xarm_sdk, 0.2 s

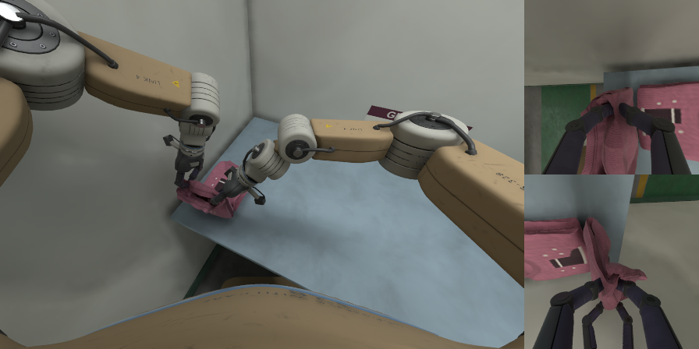R 361 135 171, 7 64 -76, -88 40 25, 4, tips 0 -14 144, 0 7 146. L 405 237 173, -10 38 -92, 88 -39 -26, 1, tips 0 16 144, 0 -2 145. Base. Head 0 52. Camera 94 1 624, 61 0 -79, 0 -100 0
right.set_servo_cartesian([361.5, 135.0, 171.1, 161.6, 36.4, -125.4])
right.set_gripper_position(27)
right.move_thumb(0.0, -14.1, 144.2)
right.move_index(0.0, 6.5, 146.2)
left.set_servo_cartesian([404.8, 236.9, 173.4, -164.3, -17.0, 61.6])
left.set_gripper_position(7)
left.move_thumb(0.0, 15.9, 143.9)
left.move_index(0.0, -1.8, 144.8)
base.move(0.0, 0.0, 0.0)
head.move(0.1, 52.0)

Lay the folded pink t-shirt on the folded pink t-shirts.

right.set_servo_cartesian([371.9, 130.7, 169.6, 162.5, 36.9, -124.8])
right.set_gripper_position(0)
right.move_thumb(0.0, 7.9, 133.3)
right.move_index(0.0, -27.9, 121.8)
left.set_servo_cartesian([415.8, 232.3, 171.9, -165.2, -17.4, 61.5])
left.set_gripper_position(0)
left.move_thumb(0.0, -4.2, 134.4)
left.move_index(0.0, 28.2, 123.4)
base.move(0.1, 0.1, 0.0)
